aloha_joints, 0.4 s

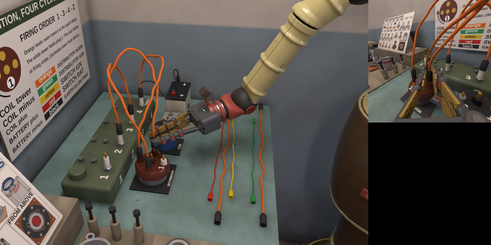R joints 55 7 96 49 133 57 20, 558 -460 914, 94 -27 -22, -28 -96 1, 16. Torso joints 264. Base. Camera 969 184 1471, -51 -65 -55, -78 62 0
[0.964, 0.130, 1.678, 0.849, 2.320, 0.994, 0.346, 0.12, 0.264, 0.000, 0.000, 0.000]

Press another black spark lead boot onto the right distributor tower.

[0.964, 0.163, 1.678, 0.830, 2.326, 0.998, 0.328, 0.07, 0.264, 0.000, 0.000, 0.000]
